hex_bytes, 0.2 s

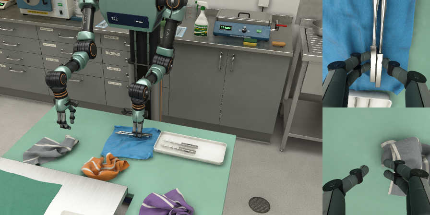R -423 947 1301, 12 99 -4, -32 0 -95, 27, tips 0 -23 145, 12 21 147, -12 21 146. L -96 1008 1313, 0 100 0, 20 0 98, 18, tips 0 18 146, 12 -17 147, -12 -17 147. Base. Camera 1884, 1 55 84, 100 -1 0

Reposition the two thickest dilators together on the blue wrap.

800800800800800800C918008008008008008008008008008068037BC800800800FA3800800800800800800800800800800800800
